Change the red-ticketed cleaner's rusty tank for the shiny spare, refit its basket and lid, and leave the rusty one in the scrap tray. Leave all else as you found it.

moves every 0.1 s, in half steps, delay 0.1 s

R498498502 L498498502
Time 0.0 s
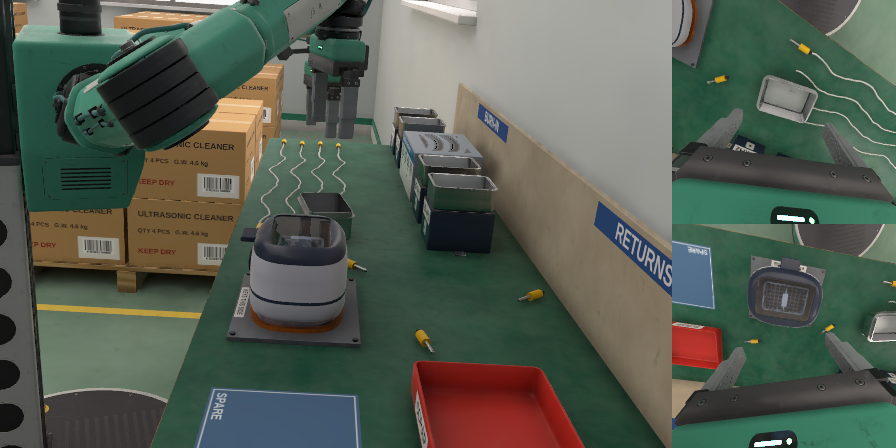C519 R501551506501600500466501594110e454529434 L496569595501600500465501594110e455527678

B499497495
B497488482
R496498496 B495476465
B492466451
B490459441
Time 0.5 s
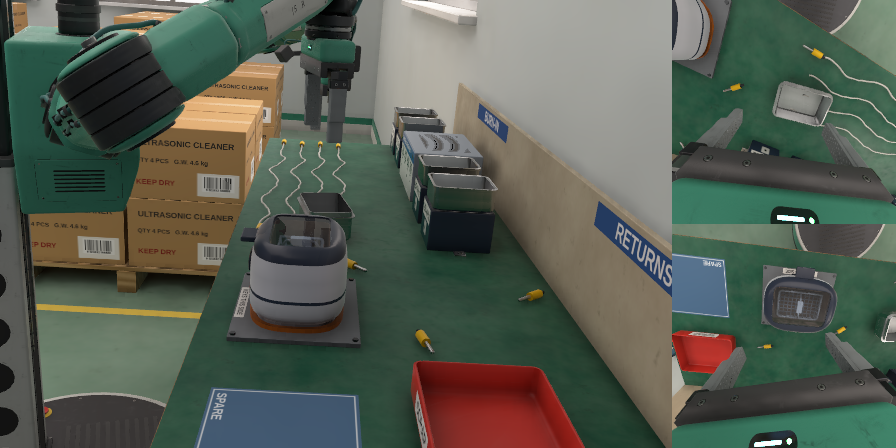C519 R495551485500600499476501597110e441530417 L499569575500600499474501597110e466527660

B489456435
B489457435
L496498506 B490461441
B492468451
B494477465
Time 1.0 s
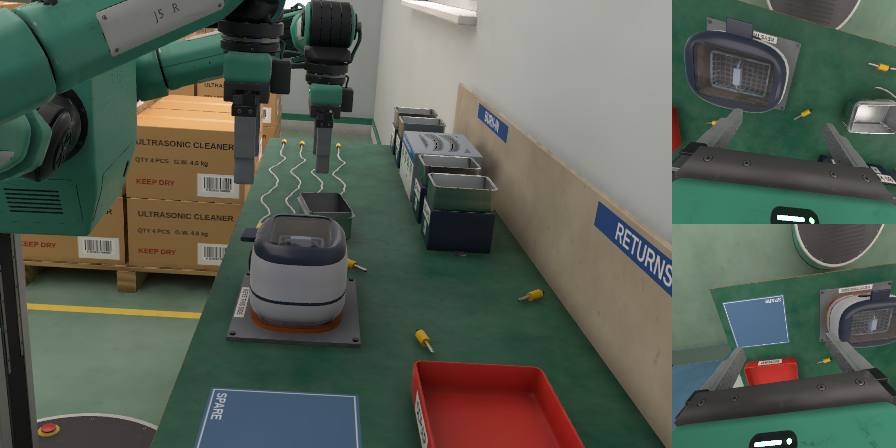C519 R473551436501600500498500600110e406529384 L496569523500600500497500600110e484527615

B497488482
hold
hold
hold
hold
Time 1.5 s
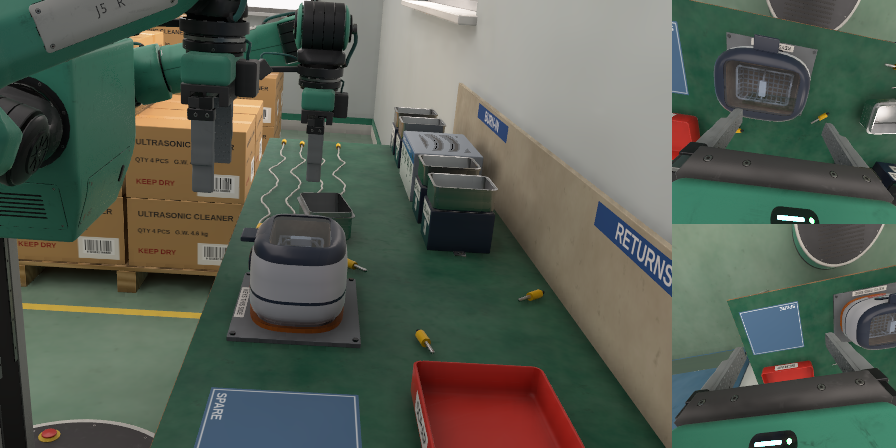C519 R470551432500600499501501600110e400529380 L496569518500600499500501600110e486527609

hold
hold
hold
L484506497500500500460
R498498502 L464516485500500500460
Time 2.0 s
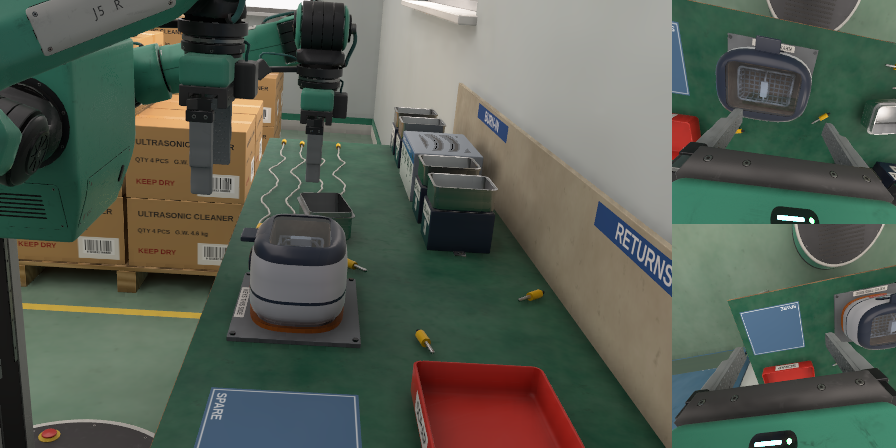C519 R469551431500600500501500600110e400529380 L494570516500600500500500600097e486527608

L443530472500500500465
L427542466
L421550463
L425550467
L445544478
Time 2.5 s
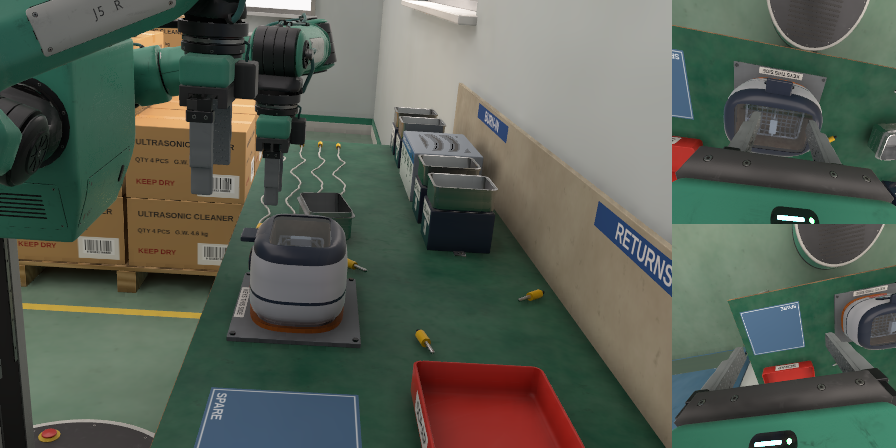C519 R469551431500600500501500600110e400530380 L476582507500600500500500600062e487531599

L466534487e503512482
L484518495
hold
hold
hold
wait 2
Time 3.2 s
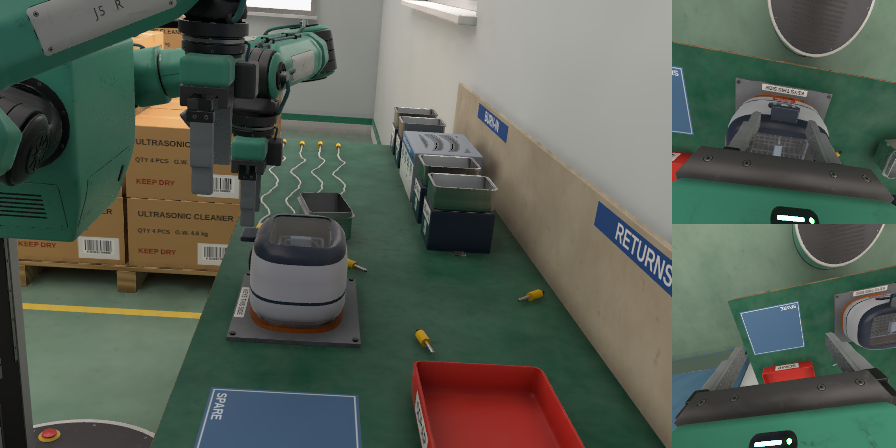C519 R469551431500600500501500600110e400529380 L472586505500600500500500600062e487532597

hold
L496496504
hold
L498498502
hold
L498502502
L498520504500498500500
L498538504
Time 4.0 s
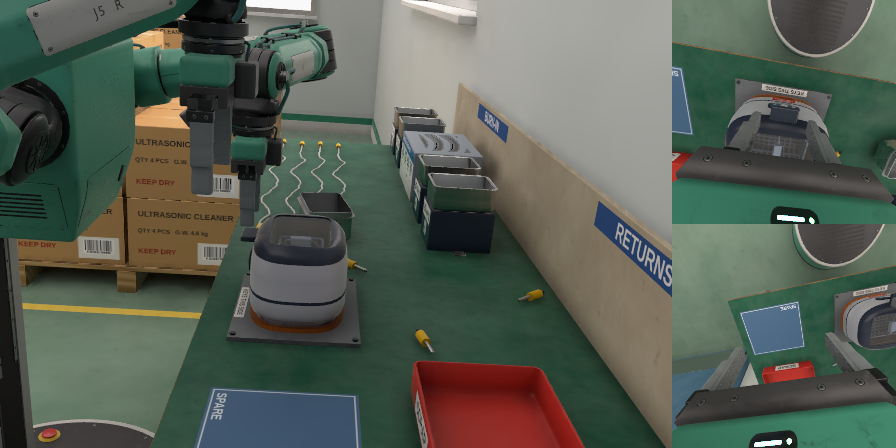C519 R469551431500600500501500600110e400529380 L472588505500600500499500600062e487533597

L498540502
L498532502
L498516502
hold
hold
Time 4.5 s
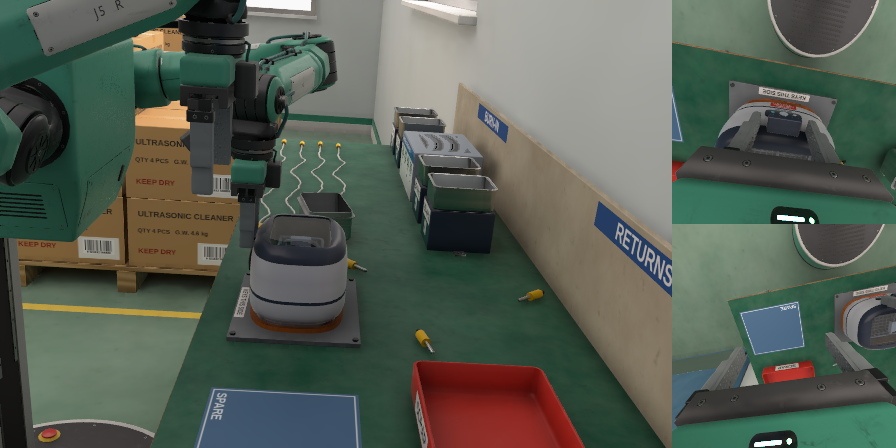C519 R469551431500600500501500600110e400529380 L472595505500600500499500600062e488537597

L498498502502500500466
hold
hold
hold
L498496502
L498480502
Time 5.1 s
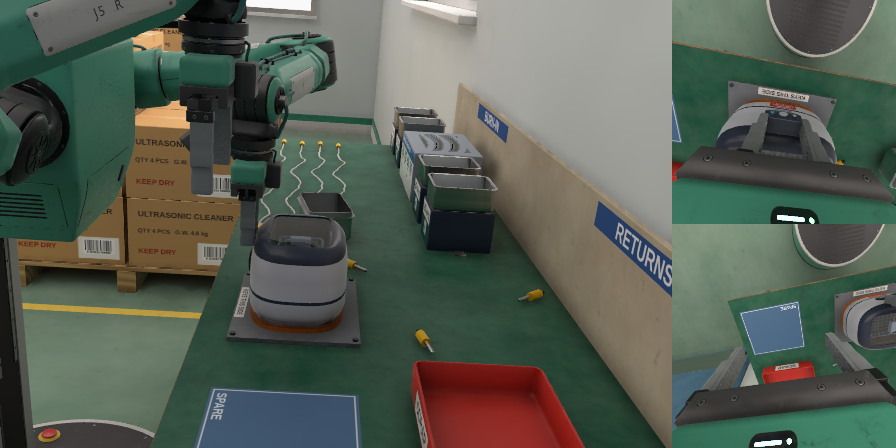C519 R469551431500600500501500600110e400529380 L472595505500600501499499600043e488537596

L500458502
L502430504
L506406506e490452508
L518398515e487448516
R498498506500500500460 L533406525e489458528
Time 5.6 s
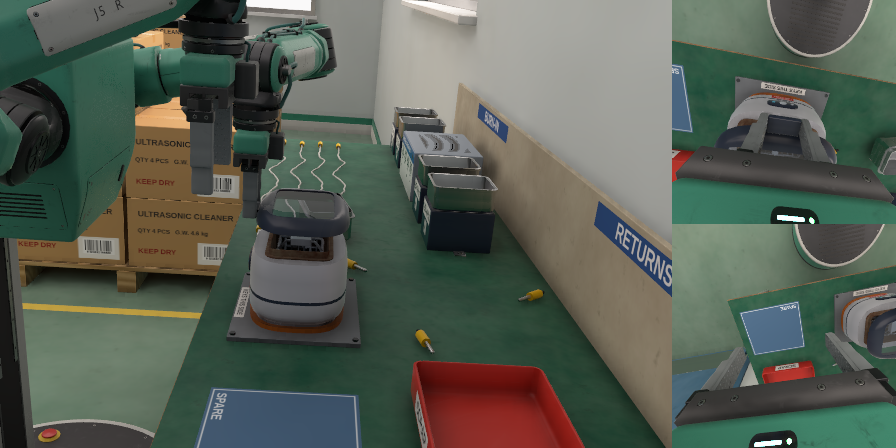C519 R469551431500600500501500600110e400529380 L473578506500600501499499600043e486527598

R503506518500500500460 L555440542e495480540
R509514536500500500460e524494505 L574476555
R516524563500500500460e544490509 L580516559
R521534581500498500472e557482516 L578542557
R525538591 L574556555
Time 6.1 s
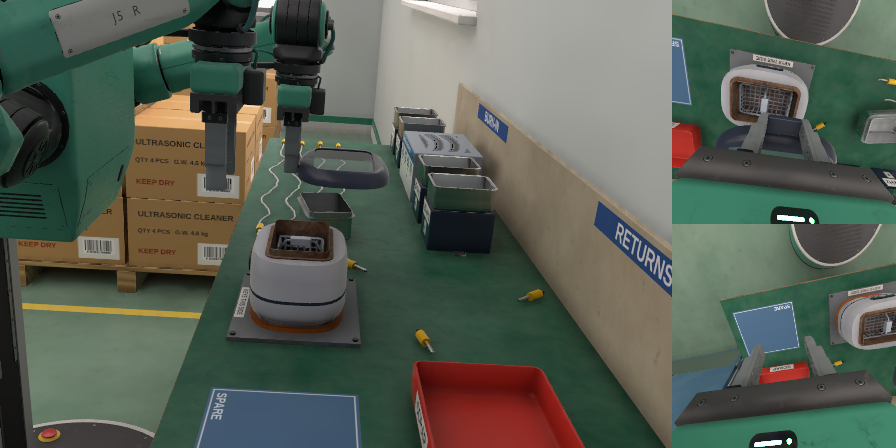C519 R472556440500600500501500600039e408526382 L491571518499600501499499600043e486529611

R525540593 L570560552
R523538595 L570560550
R523540595502500500500 L570560550
R525540595e574454551 L568562550
R525540593e576456559 L568564550
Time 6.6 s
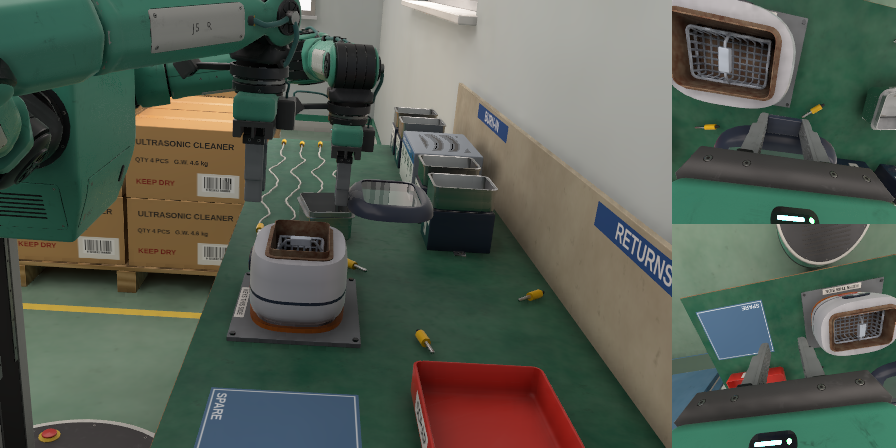C519 R480567465500600499500501600038e427514393 L511588532499600501499499600043e486540622

R525538593e580464563 L566566550
R525540593502498500500e582472567 L564568548
R525540593e582478573 L559574542
R525542593e579484577 L553580538
R525544589e577494579 L537584529
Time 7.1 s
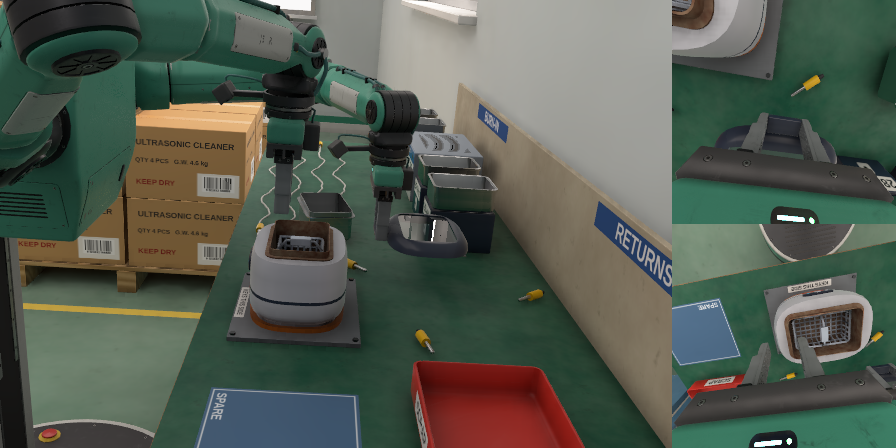C519 R487578490499600500499500600038e449506411 L529608544499600501499499600043e486551626

R521546581e570500574 L523580521
R516542559 L510558510
R509532536 L500532502
R501516516 L496512498
hold
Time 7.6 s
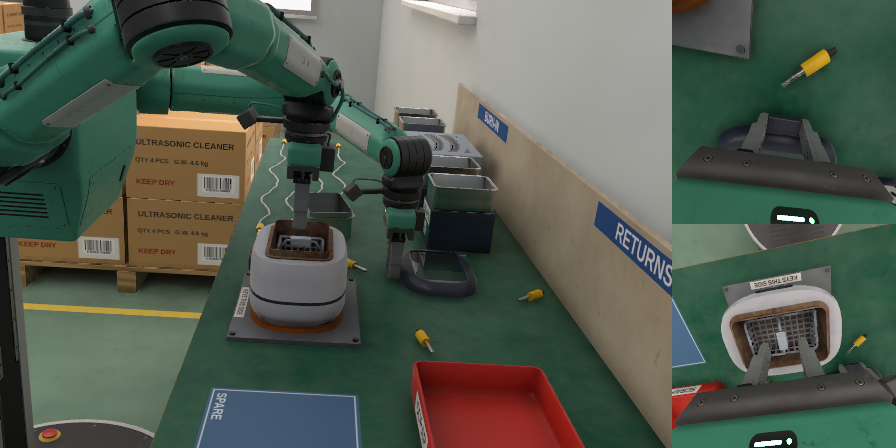C519 R492589506500600500499500600038e460507424 L534624548500600501499499600043e486559627

hold
hold
hold
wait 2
R498496500
hold
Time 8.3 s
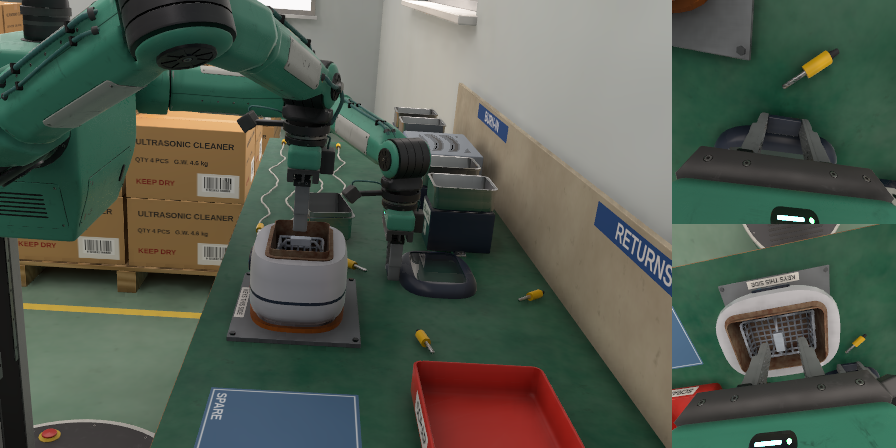C519 R492589506500600500499500600038e460507424 L534624548500600501499499600043e486559627

hold
hold
R500520494
R502540488
R502542492
R500532498
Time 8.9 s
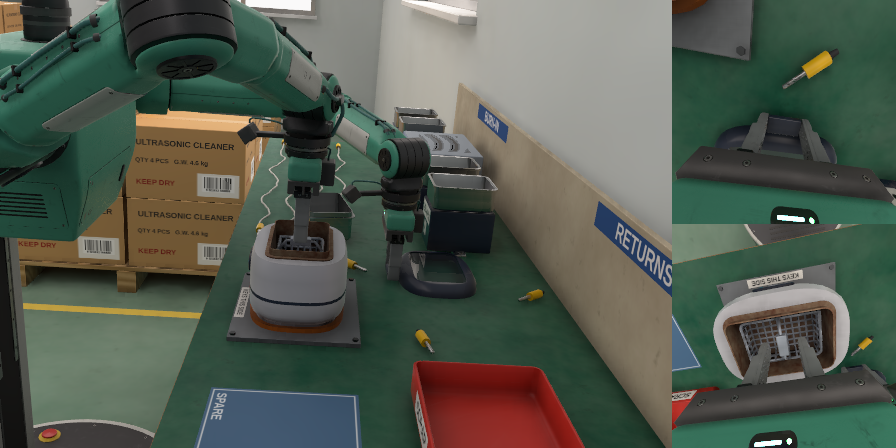C519 R493596504500600500499500600038e462510423 L534624548500600501499499600043e486559627

R498516500
hold
R498498502
R498498502500500500462 L498500502498498500516
hold
L498500500500500500500
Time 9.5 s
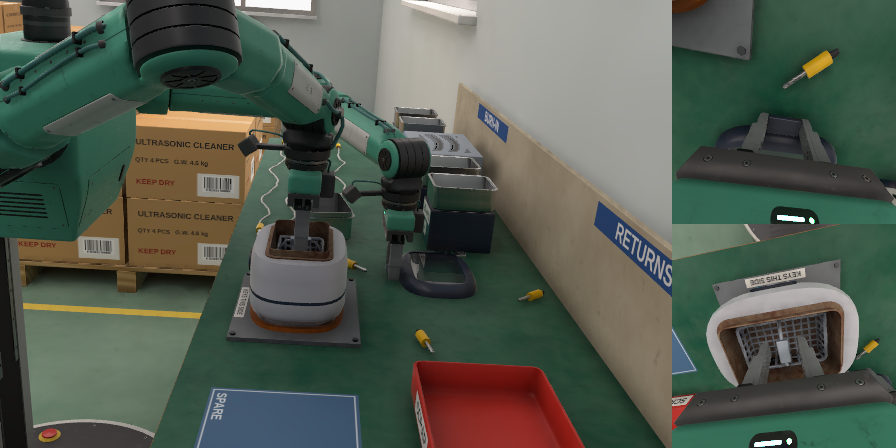C519 R493598504500600500499500600017e463511423 L534624548500600500498500600057e486559627

hold
R498496500 L498496500
R498478500e494488504 L498482500
R498452500 L498466502500502500540e500478502
R498422502 L496466504500514500540
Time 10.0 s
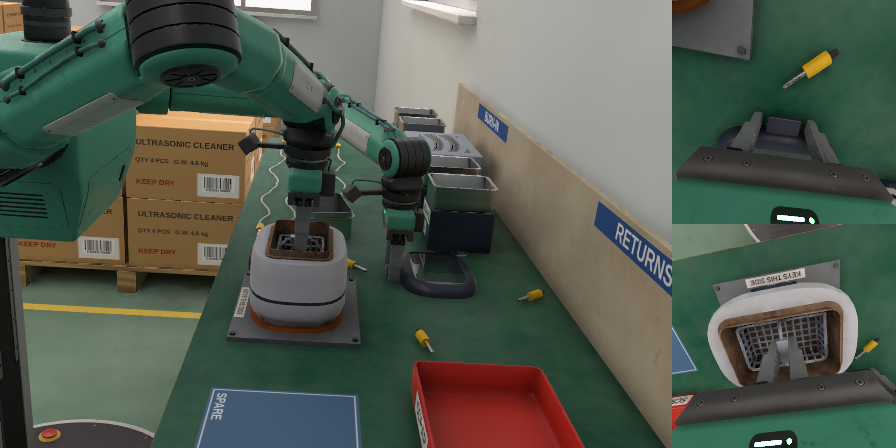C519 R493595504500600500499500600013e460509423 L534622548500600500499500600059e486556627

R498402498500502500500e474464493 L494476508500528500540
R499406478498514500500 L489480516498534500523
R500426454498526500500 L483480525498534500500
R500458428500530500500 L477478535500536500500
R501486408500526500500e448516438 L473474543500536500500
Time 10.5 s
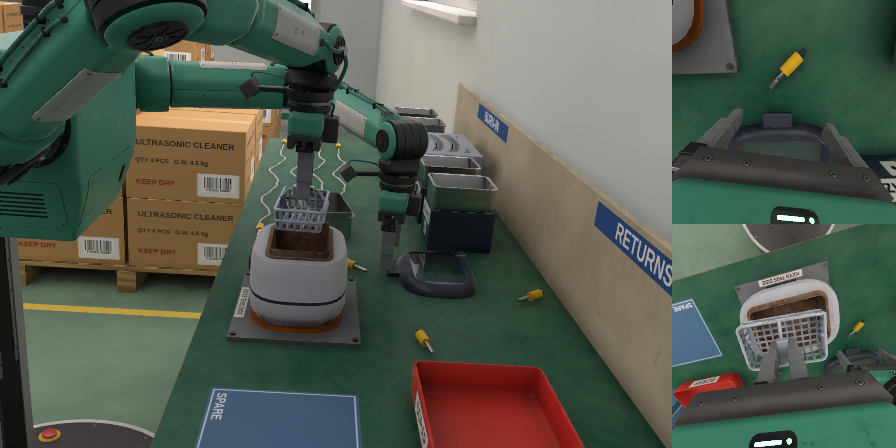C519 R493573497500600500512500599013e449503414 L531616552500600500525500597110e484553634

R499508400498522500500e450526438 L466474553500536500500
R499516402498518500500e452536438 L462472561500536500500
R499526404498518500500e454542442 L456470571500534502500
R501532406498518500500 L451470578500534502500
R501540410500518500500e464566447 L449472582500534502500
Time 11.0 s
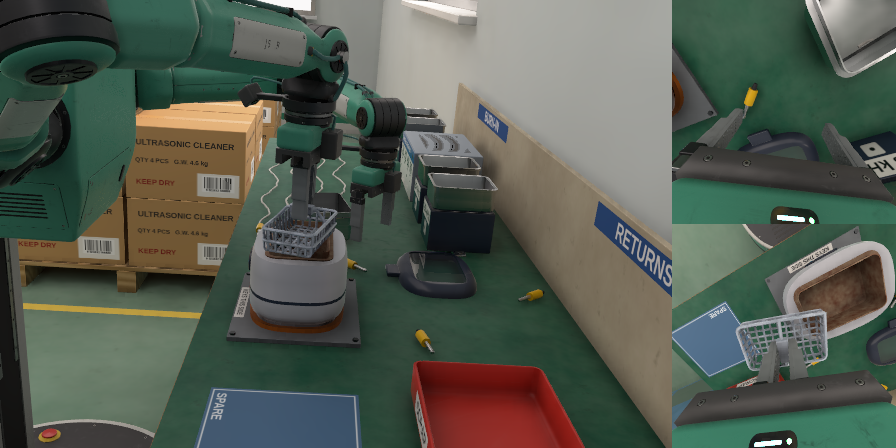C519 R493578470500600500531500595013e435513397 L521608568500600500556500583110e475550652

R501548416500520500500e466570451 L447472584500534502500
R501560424498524500500e469570457 L449474578500534500500
R498570434498524500500e475566467 L453478574500534500500
R500580446498524500500 L460484565500536502500
R499588460498524500500 L466488555500536502500
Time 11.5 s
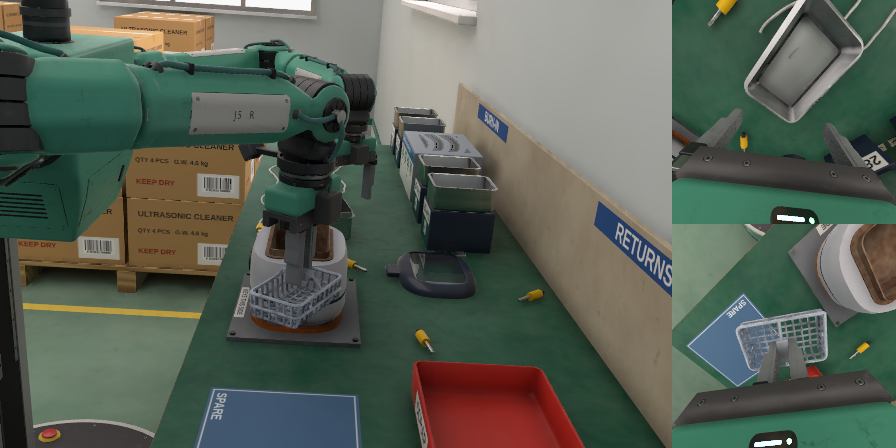C519 R493594449499600500550500587013e426531386 L508602589500600500580500560110e461548671

R499586476500522498500e496546488 L472492545500534502500
R498580488500518498500e506542494 L477496537500534500500
R498558496500510500500 L481502527500534500500
R498534500 L485506520500532500500
R498514502 L492506512500526502500
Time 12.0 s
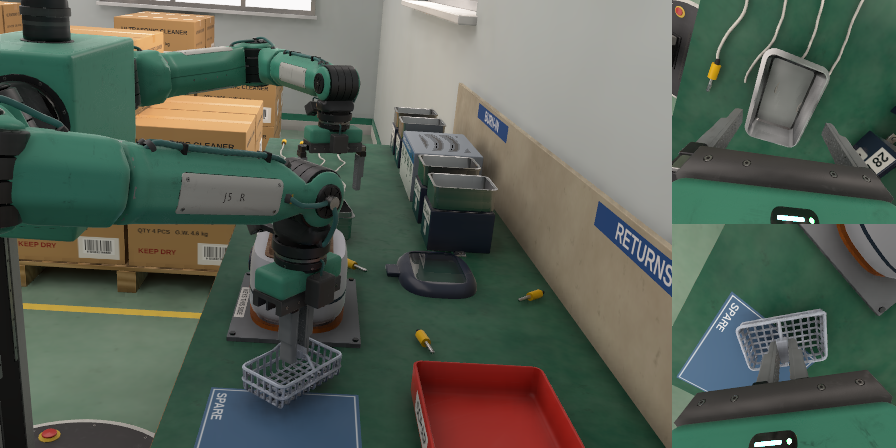C519 R493614444499600500563500578013e426540384 L502601599500600500595500531110e453549679

L496504506500518500500
L498502502500508500500
L498500500500502500500
hold
hold
